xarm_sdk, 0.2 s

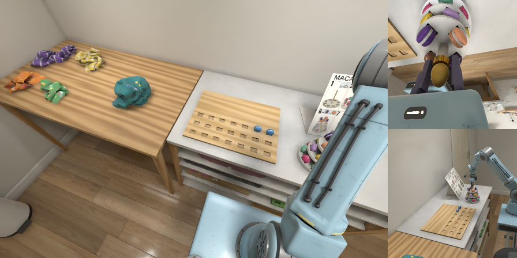R 505 -235 181, -1 -1 -100, 1 -100 1, 38. Base. Camera 8 209 712, 54 20 -82, 34 -94 0
arm.set_servo_cartesian([505.3, -235.3, 180.9, 179.6, 0.8, 0.5])
arm.set_gripper_position(448)
base.move(0.0, 0.0, 0.0)

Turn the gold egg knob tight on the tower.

arm.set_servo_cartesian([514.4, -234.1, 180.9, 179.6, 0.8, 27.5])
base.move(0.0, -0.2, 0.0)
